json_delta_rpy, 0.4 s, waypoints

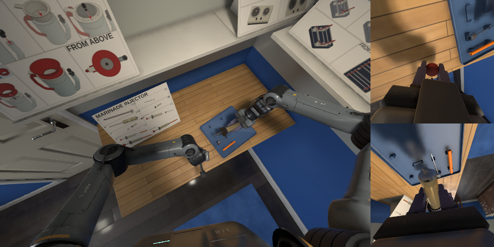R 426 -316 149, -15 47 -87, -96 -29 1, 32. L 301 -123 66, 8 -26 -96, -13 -96 25, 30. Base. Head -9 69. Camera 215 -8 873, 36 -5 -93, -15 -99 0

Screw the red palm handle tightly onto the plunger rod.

{"right": {"position": {"x": 0.1, "y": -0.1, "z": 0.4}, "grip": 0.00}, "left": {"position": {"x": 10.9, "y": -4.4, "z": 27.2}, "rotation": {"roll": -13.9, "pitch": 1.0, "yaw": 10.3}, "grip": 0.00}, "base": {"forward": 0.0, "left": 0.1, "turn_left": 0.0}, "head": {"pan": 0.1, "tilt": 0.0}}
